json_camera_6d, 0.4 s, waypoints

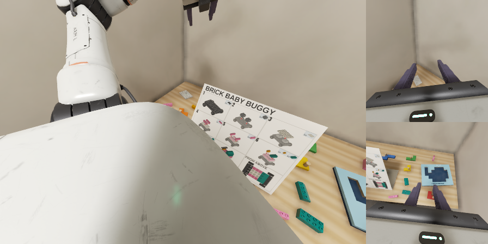R 518 205 106, 40 16 90, 79 45 -42, 40. L 73 -431 508, 10 -22 97, 98 -17 -14, 72. Base. Head 63 47. Camera 541, 0 -68 -73
{"right": {"position": [0.518, 0.205, 0.106], "rotation": [0.473, -0.879, -0.056, 0.787, 0.450, -0.422], "gripper": 0.040}, "left": {"position": [0.073, -0.431, 0.508], "rotation": [-0.197, -0.959, -0.202, 0.975, -0.171, -0.139], "gripper": 0.072}, "base": [0.000, 0.000, 0.000], "head": [1.100, 0.821]}

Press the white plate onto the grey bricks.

{"right": {"position": [0.518, 0.204, 0.105], "rotation": [0.472, -0.880, -0.056, 0.787, 0.449, -0.423], "gripper": 0.040}, "left": {"position": [-0.024, -0.432, 0.609], "rotation": [-0.405, -0.906, -0.120, 0.912, -0.409, 0.012], "gripper": 0.072}, "base": [0.000, 0.000, 0.000], "head": [1.098, 0.821]}
